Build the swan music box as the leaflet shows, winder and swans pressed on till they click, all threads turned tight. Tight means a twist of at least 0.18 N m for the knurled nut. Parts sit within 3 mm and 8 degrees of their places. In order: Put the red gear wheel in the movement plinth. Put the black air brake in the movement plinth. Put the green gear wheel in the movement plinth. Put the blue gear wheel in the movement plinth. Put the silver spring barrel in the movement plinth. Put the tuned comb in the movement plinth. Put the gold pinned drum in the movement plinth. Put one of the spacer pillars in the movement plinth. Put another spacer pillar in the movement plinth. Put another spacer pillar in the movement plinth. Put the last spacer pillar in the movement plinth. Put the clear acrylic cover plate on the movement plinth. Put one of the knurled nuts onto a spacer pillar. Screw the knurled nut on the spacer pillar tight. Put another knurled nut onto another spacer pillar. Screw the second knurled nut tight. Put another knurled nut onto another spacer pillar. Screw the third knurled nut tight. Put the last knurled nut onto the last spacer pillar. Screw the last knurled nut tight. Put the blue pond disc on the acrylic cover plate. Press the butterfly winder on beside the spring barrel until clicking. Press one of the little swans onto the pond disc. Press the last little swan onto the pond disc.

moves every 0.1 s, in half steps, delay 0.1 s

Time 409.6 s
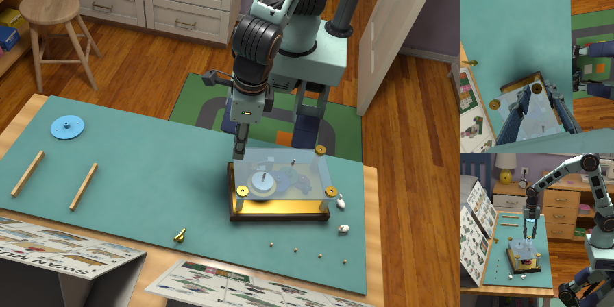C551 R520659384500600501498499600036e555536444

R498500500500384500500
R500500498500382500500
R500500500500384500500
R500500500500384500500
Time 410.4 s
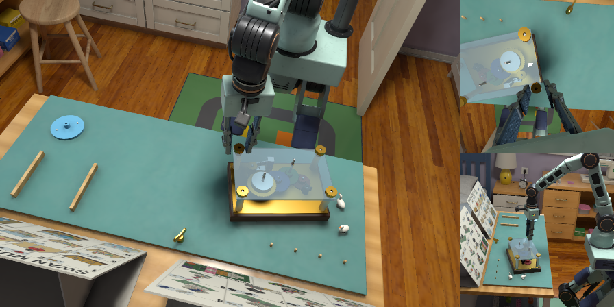C551 R519659384500600500403500478036e547535448

R500500500500380500500
R500500500500382500500
R500500500500384500500
R500500500500382500500
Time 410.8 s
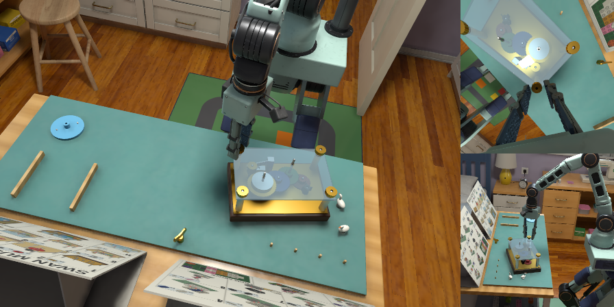C551 R519659384500600501457501410036e544535449

R500500500500384498500
R502500500500382498500
R502500500500384500500
R500500502500382500500e491500506
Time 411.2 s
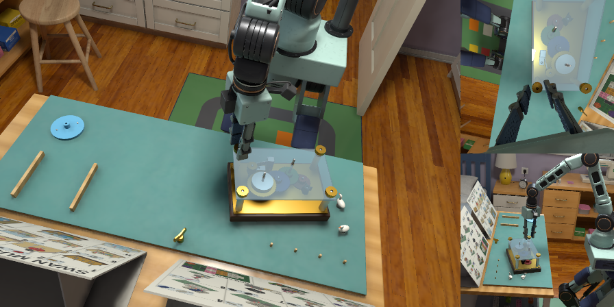C551 R520659384500600501543500410036e540536450

R500500502500390500464
R500500500500436500500
hold
hold
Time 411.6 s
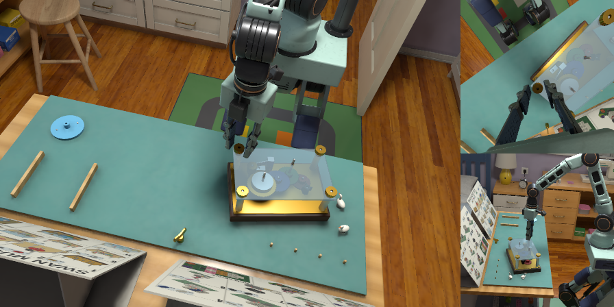C551 R520659384500600501588501452035e538536451

hold
R498500500500502500500
hold
hold
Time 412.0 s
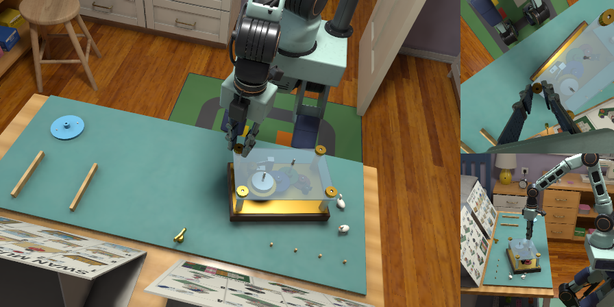C551 R520659384500600501587500451024e538536451

hold
R498500500500550500500
R498500500500600500500
R498500500500618500500
R498500500500620500500
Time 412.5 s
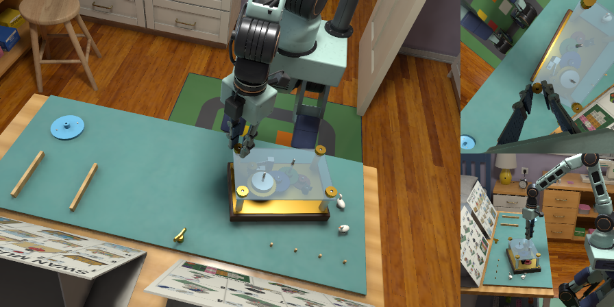C551 R520659384500600501565500424024e539536451

R498500500500618502500
R498500500500618502500
R496500501500618500500
R496500501500618500500
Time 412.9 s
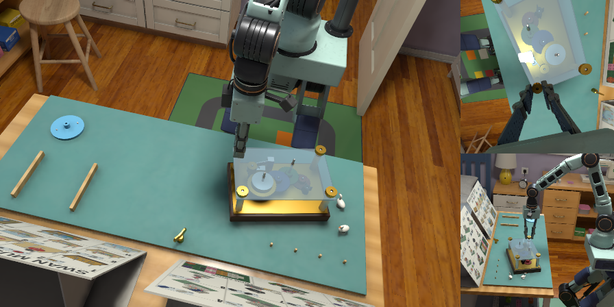C551 R520659384500600500480500402024e543536449

R496500501500620502500
R496500501502618501500
R496500501502618500500
R496500501500620500500
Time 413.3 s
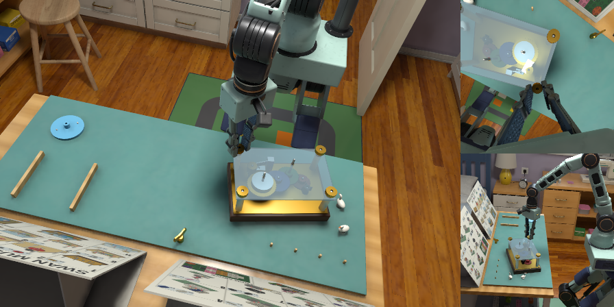C551 R520659384500600500412500453024e547535448

R497500503500618500500
R497500503500618500500
R497500503502620500500
R497500503502618500500
